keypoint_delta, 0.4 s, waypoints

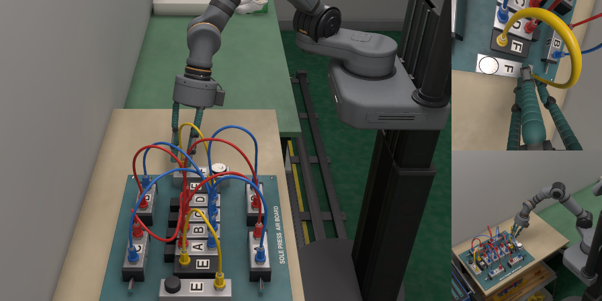R -97 778 1037, -17 91 -37, -46 -41 -79, 31. Base. Camera 853, 0 59 81, 100 -1 0

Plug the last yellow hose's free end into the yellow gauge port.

R510464522506505515497501500 B500500500
